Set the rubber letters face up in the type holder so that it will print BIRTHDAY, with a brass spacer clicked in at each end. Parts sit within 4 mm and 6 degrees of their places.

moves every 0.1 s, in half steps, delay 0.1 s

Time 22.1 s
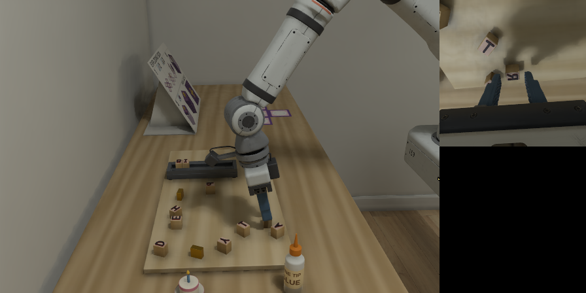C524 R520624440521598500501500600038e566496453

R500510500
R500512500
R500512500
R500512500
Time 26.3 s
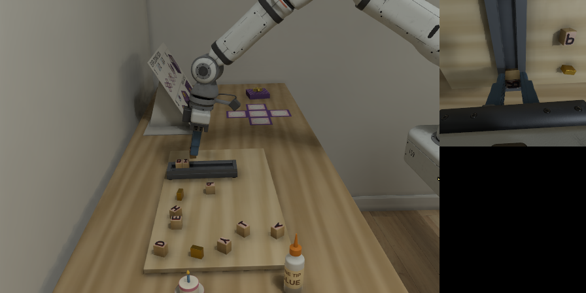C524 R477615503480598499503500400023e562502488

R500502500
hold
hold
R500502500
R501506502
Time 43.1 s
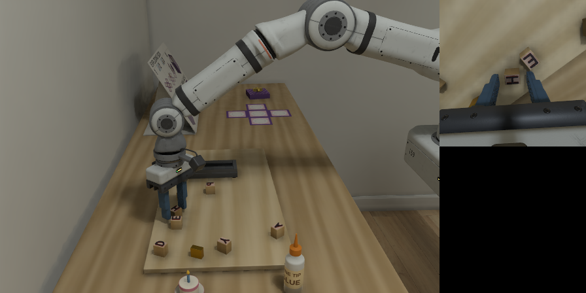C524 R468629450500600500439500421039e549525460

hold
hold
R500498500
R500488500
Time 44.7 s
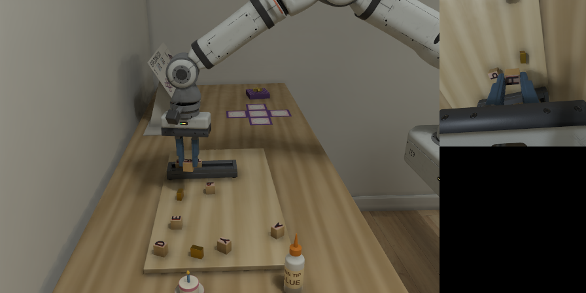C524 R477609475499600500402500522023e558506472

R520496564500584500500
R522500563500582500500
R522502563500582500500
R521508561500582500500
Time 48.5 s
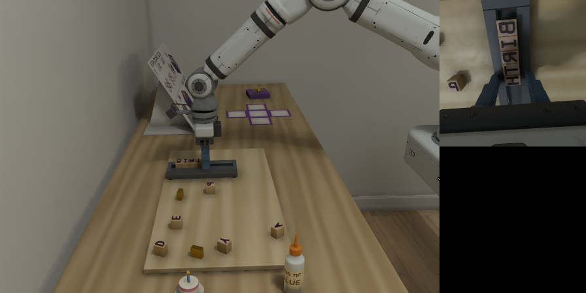C524 R485625504500600500498500600044e558509489

R501466497
R495454478500492500500
R490452451500482500500
R479458414500466500500
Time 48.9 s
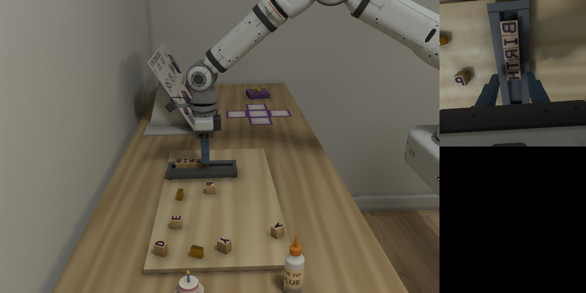C524 R485619502500600500496500600044e559506488

R472468383500454500500
R468480367499448498500
R466488364499448498500
R466496364498448501500
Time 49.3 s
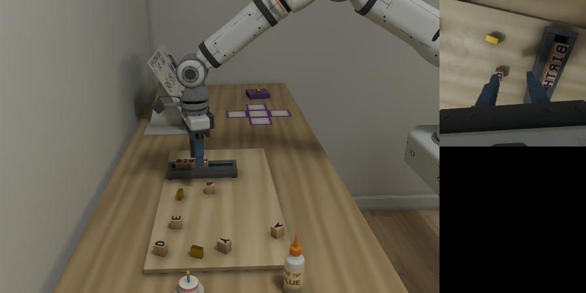C524 R480612480500600500467500594044e559504476

R468500363498448501500
R468506363500446500500
R467512366500446500500
R467518366498448501500
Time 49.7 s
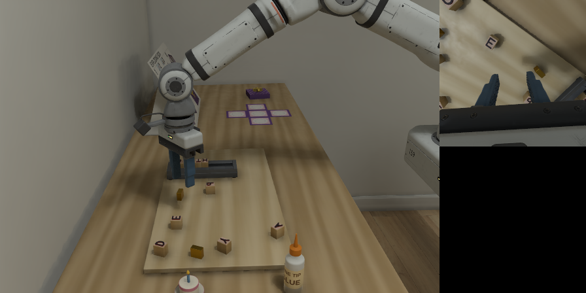C524 R473611452500600500434500575044e555511461

R470524371498450501500
R475532389500458500500
R478538412500466500500
R485536447498480501500
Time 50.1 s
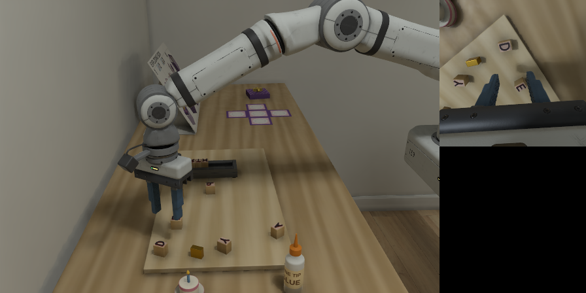C524 R467616425500600500412500547044e551526447

R493530474499490503500
R498516492
hold
hold
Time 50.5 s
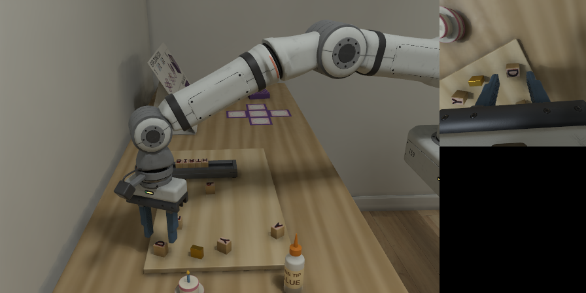C524 R465623418500600500407500538044e550535443

hold
hold
hold
R500504500
R500508500
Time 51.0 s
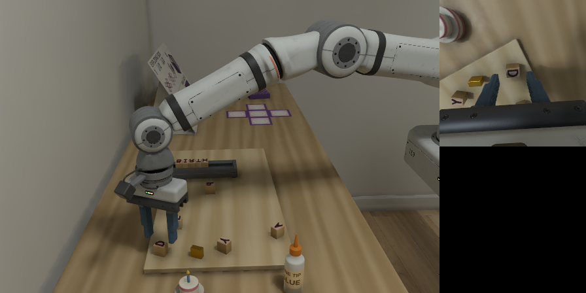C524 R465623418499600500407500538044e550535443

R500512500499500498500
R498512501
R500512500
R500510500
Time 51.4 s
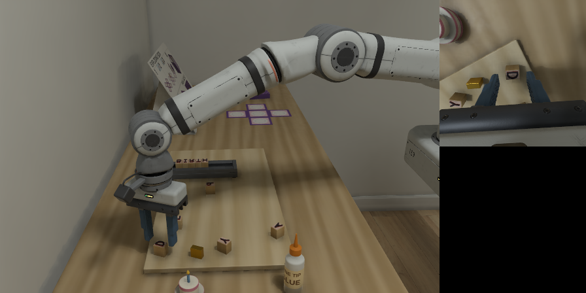C524 R465625418500600500407500538044e549537443

R502510499
R500512500
R500512500
R500510500
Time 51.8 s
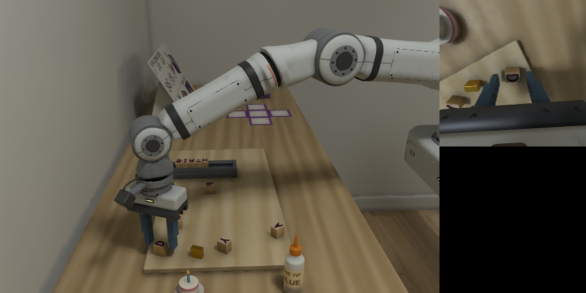C524 R465627418500600500407500538044e549539443

hold
hold
hold
R500498500500502500472
hold
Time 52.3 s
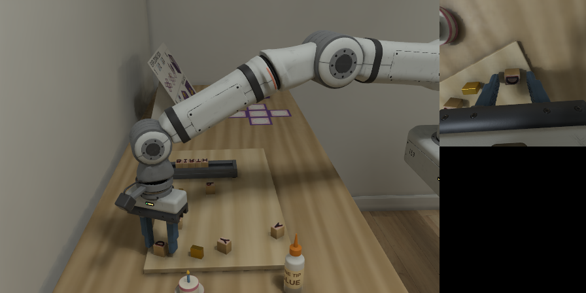C524 R465629418500600500407500538044e549540443

hold
hold
hold
hold
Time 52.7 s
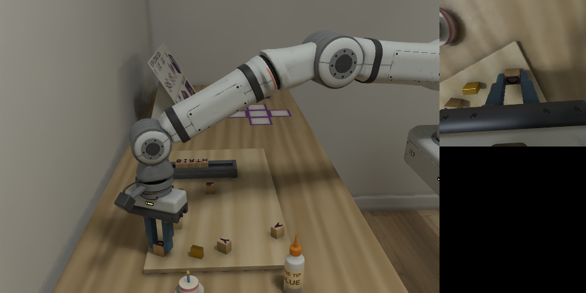C524 R465628418500600500408500539023e549540443

R500496500
R500484500
R502464504500500500490
R506442515500504500500
R513432536500514500500
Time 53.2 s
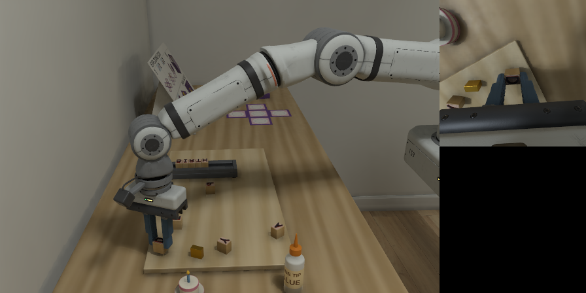C524 R465625418500600500408500539023e549537443

R521436570500528500500
R530448599500538500500
R537462616500544500500
R539472620502546499500
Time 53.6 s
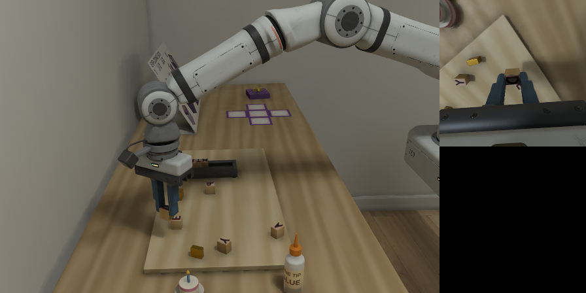C524 R468613431500600499416500554023e553520450

R539480620502546499500
R538486623501548497500
R539492624499548498500
R538496623500548500500
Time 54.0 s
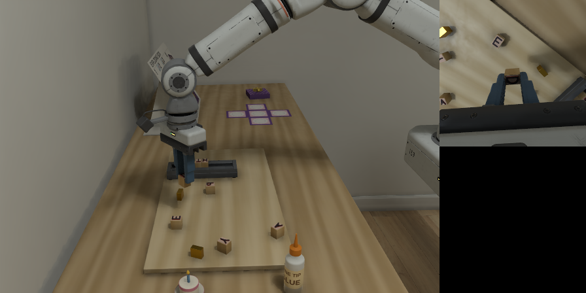C524 R476608456500600500439500579023e558506464

R538500623502546499500
R538506623502546499500
R537512621502546499500
R536518610502542499500
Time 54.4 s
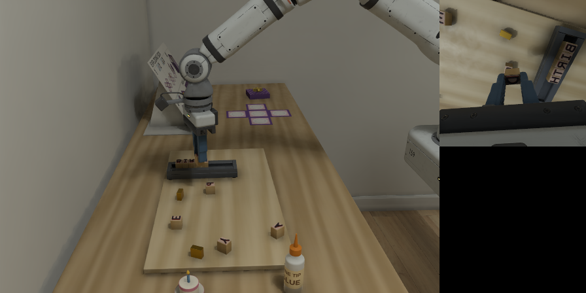C524 R484609482500600499469501595023e562500477

R530524591500536500500
R521528566500526500500
R512528539500516500500
R504520516
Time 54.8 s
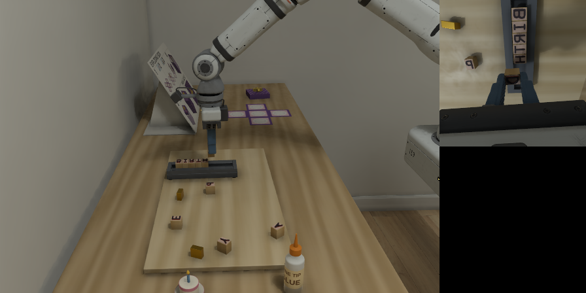C524 R490613502500600499495501600023e564500487

R502510504
hold
hold
R500498500
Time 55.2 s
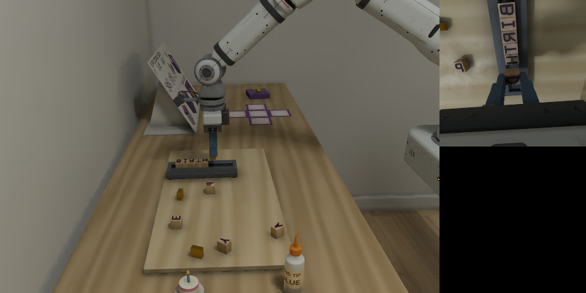C524 R491616504500600499498501600023e563501489

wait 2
R500504500
R500508500
R501512502502502499500
R501512502
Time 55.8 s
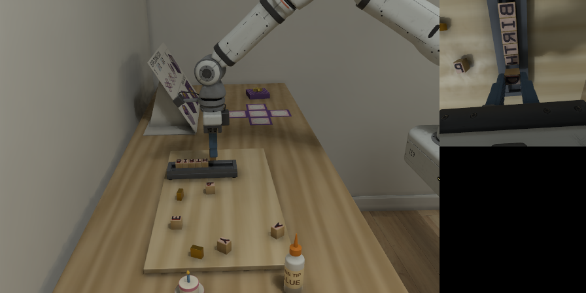C524 R491617504500600499498501600023e563501489

R500512500
R498512501
R498510501
R498510501
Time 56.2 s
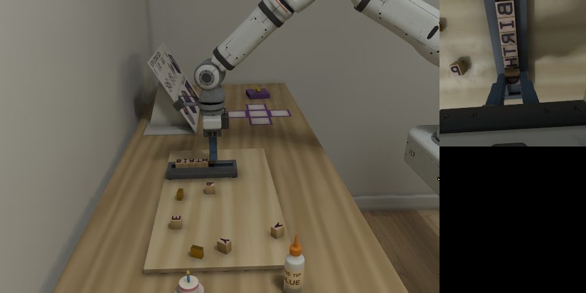C524 R491620504501600500499500600023e561503489

R499510498
R499512498
R498512501
R498512501
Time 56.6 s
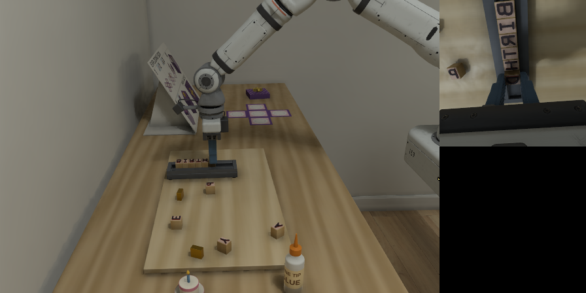C524 R490622504500600500499500600023e561505489

R500510500
R500506500
hold
R501500502
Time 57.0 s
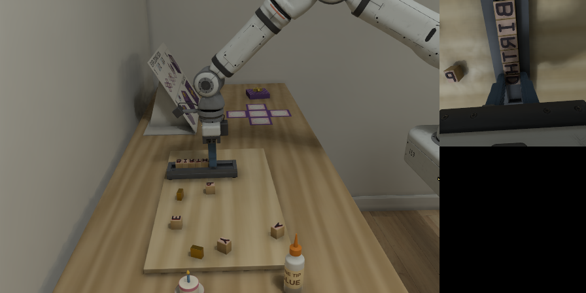C524 R490624504500600500499500600023e560506489

hold
hold
R500500500500500500521
hold
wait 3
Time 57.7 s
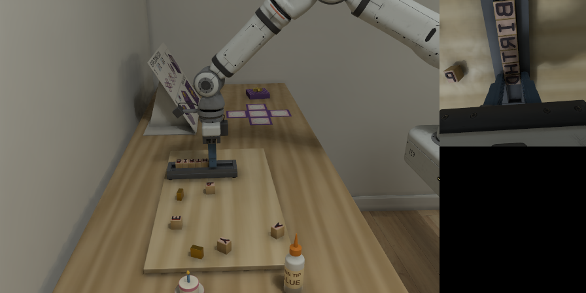C524 R490624504500600500499500600031e560506489

hold
R500494500
R501480502
R505464493500502500500
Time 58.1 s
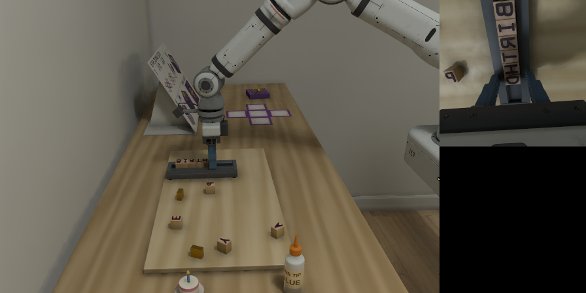C524 R490624504500600500499500600044e560506489

R514452475500508500500
R525452446500518500500
R540460413500530500500
R550472390500538500500
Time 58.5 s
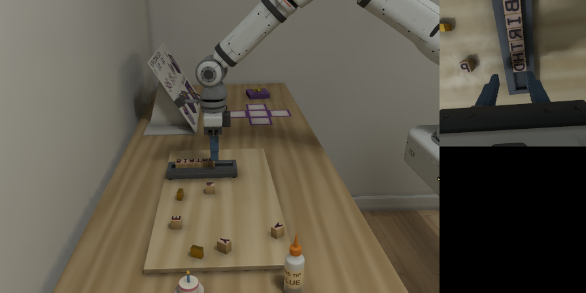C524 R493615499500600500505500600044e564499486

R554484381500540500500
R556492380500542500500
R558498379500542500500
R558502379500542500500
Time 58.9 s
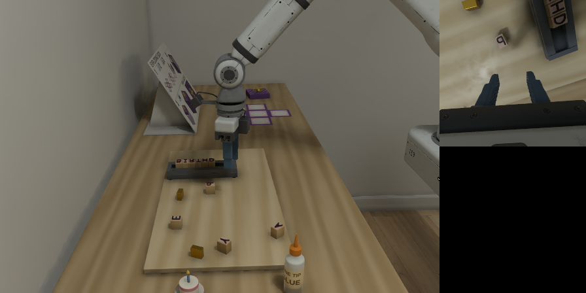C524 R504611475500600500533500594044e571488473

R558508379499542498500
R557514381499542498500
R555522382500540500500
R549530392498538501500
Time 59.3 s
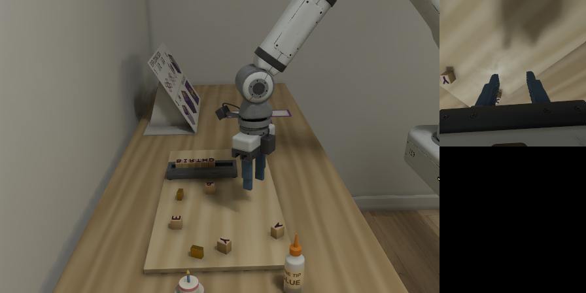C524 R516613450500600501560499580044e576484459

R542536412498532501500
R529538439498522501500
R516534466499512498500
R506524486
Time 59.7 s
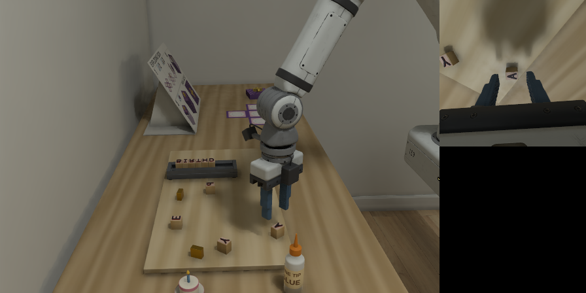C524 R525620431499600501577500564044e577486448

hold
hold
hold
hold
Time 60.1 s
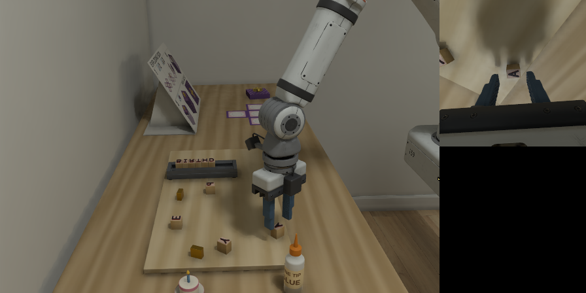C524 R525623429500600500578499563044e575488447

hold
R503504501
R503508501501502502500
R503512501
R501512502
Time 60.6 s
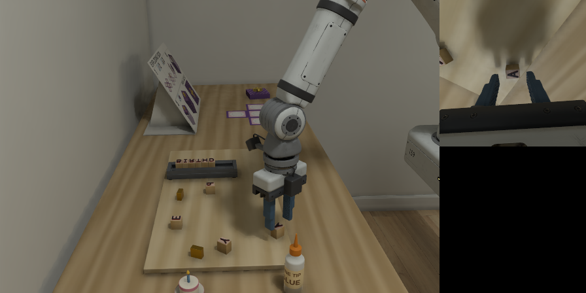C524 R526624430500600500578500562044e575488447

R501510502
R500510500
R500512500
R500512500
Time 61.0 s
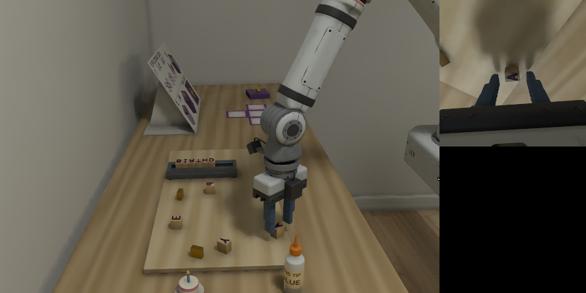C524 R526626430500600501578500562044e574489446

R500512500
R500508500
R500504500
hold
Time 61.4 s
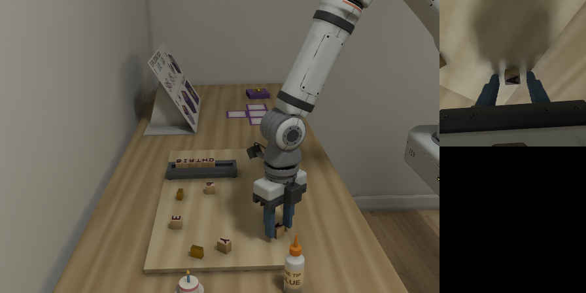C524 R526629430500600501578500562044e572491446

hold
R502500499498500501472
hold
hold
hold
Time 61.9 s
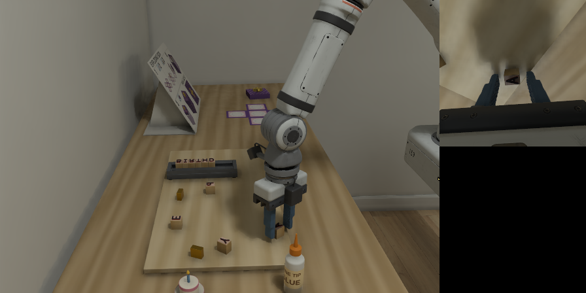C524 R526629430499600500578501562042e572491446

hold
hold
hold
hold
R500492500
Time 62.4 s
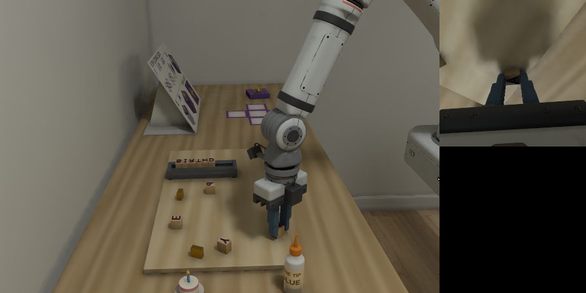C524 R526629430499600500578501562023e572491446

R500480500500500500490
R497460506
R492440520502494499500
R483430545501484497500
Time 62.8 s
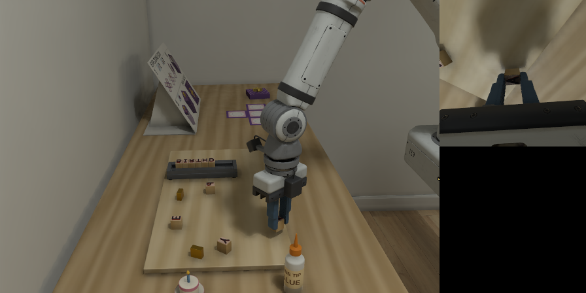C524 R525623430499600500578501562023e575488447

R469436578499472498500
R458452604500464500500
R454466617500460500500
R453476620500458500500
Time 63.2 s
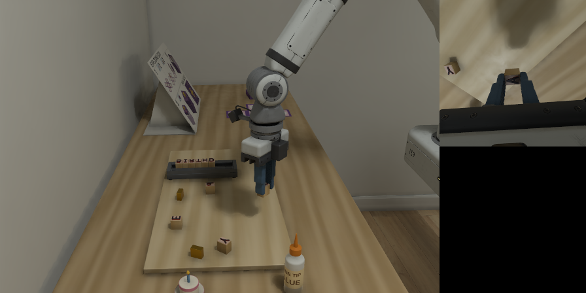C524 R519611448500600500563500578023e578482457

R452484623500458500500
R450492624502456499500
R450498624503456501500
R450504624501456502500
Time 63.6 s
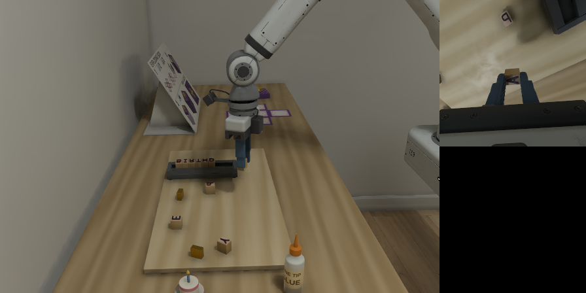C524 R508608473501600499536500593023e575484470

R452512623500458500500
R455520612500460500500
R463528592503466501500
R473530564503476501500
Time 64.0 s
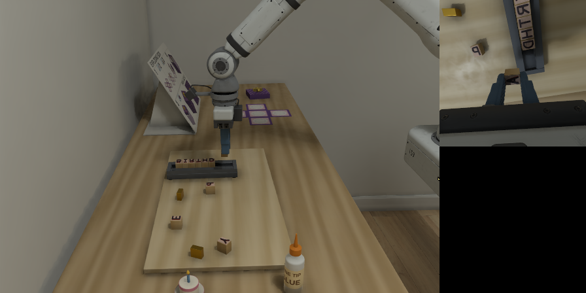C524 R498611497500600499507501600023e569492484

R485528535501488502500
R494522514500494500500
R499510503500498500500
hold
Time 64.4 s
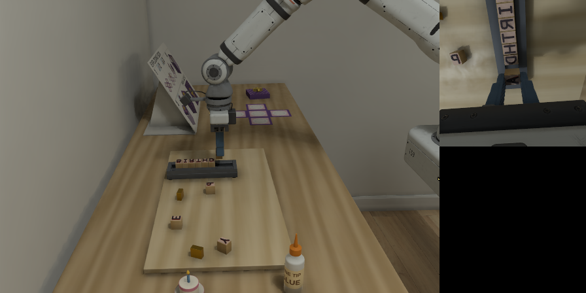C524 R495616504500600500498500600023e565498489

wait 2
R500500500
hold
R502504499
R502508499
R502512499
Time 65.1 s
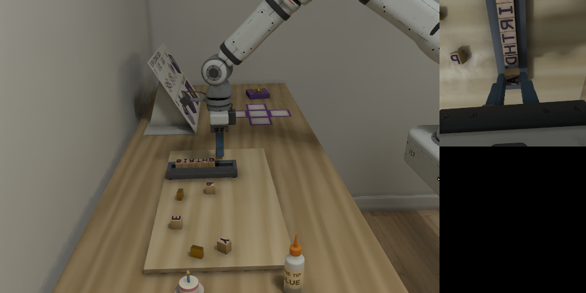C524 R495617504500600500499500600023e565498489

R502512499501500502500
R502512499
R500510500
R498512501
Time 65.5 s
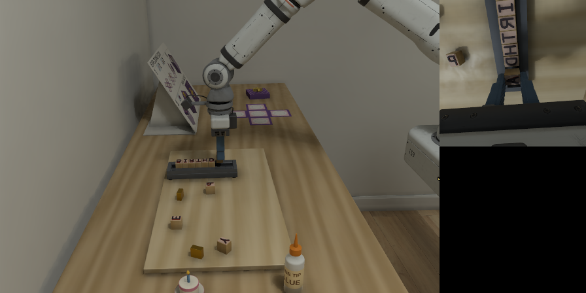C524 R496619504499600500499500600023e564499489

R498512501
R498510501
R497510499
R497512499
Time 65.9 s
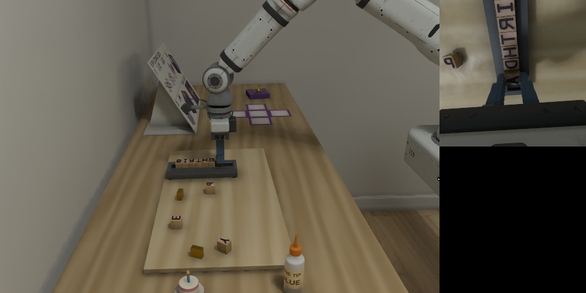C524 R495622504500600500499500600023e563501489

R499512498
R500510500
hold
R501502502
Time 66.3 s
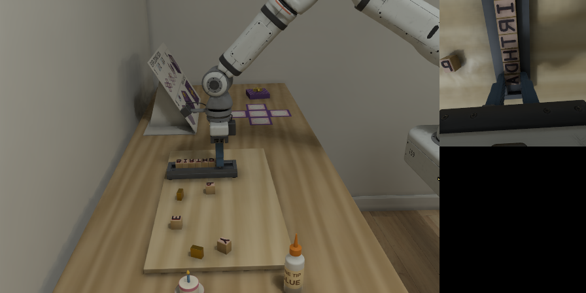C524 R495624504499600500499500600023e562503489

hold
hold
R502500499500500500521
hold
hold
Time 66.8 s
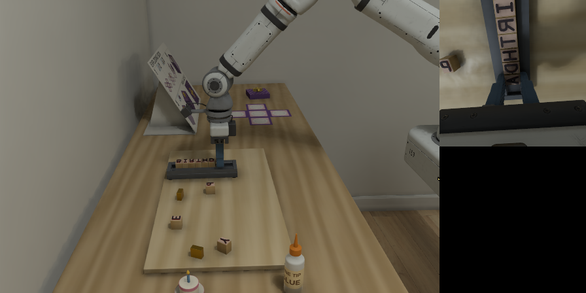C524 R495624504499600500499500600023e562503489

hold
R500500500
hold
R500498500
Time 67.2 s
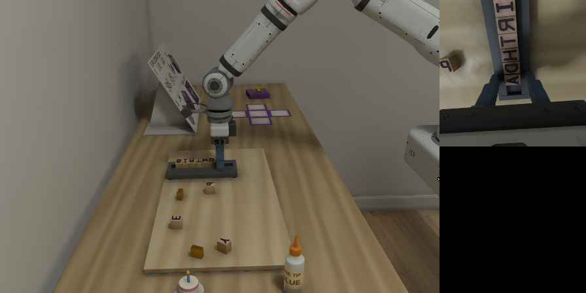C524 R495624504499600500499500600044e562503489

R500486500
R499470498500498500500
R501456481500494500500
R501450459500488500500
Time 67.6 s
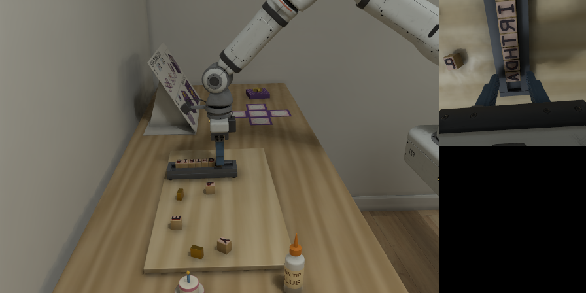C524 R495621504499600500498500600044e563501489

R501456420500476500500
R502466388500466500500
R503480369499460498500
R503486365500458500500
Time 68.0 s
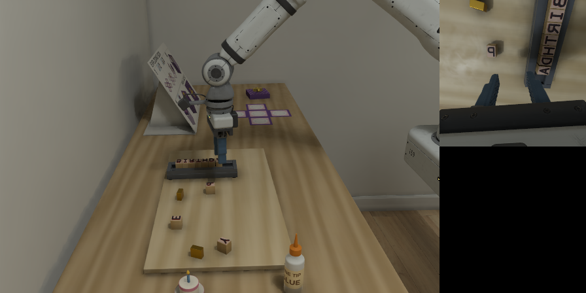C524 R495612485499600500479500598044e566494480

R503494365500458500500
R502498363500458500500
R502506363499458498500
R503512365499458498500
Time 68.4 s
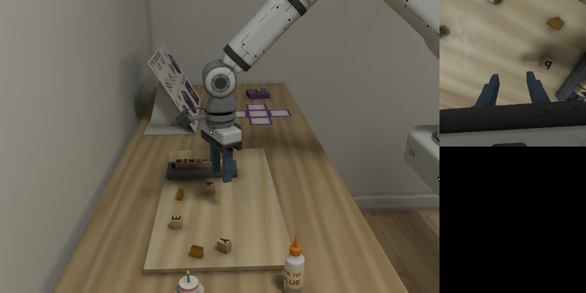C524 R496611457500600500450499587044e567493465

R502518368500458500500
R503524369498460501500
R502532388498466501500
R502538410498472501500
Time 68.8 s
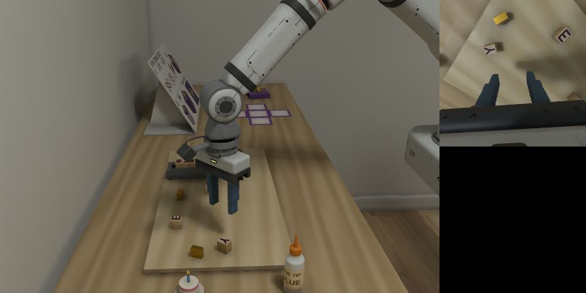C524 R497616429500600500427500568044e566497450

R502536444500482500500
R501530472
R501518493
R500506500498500501500
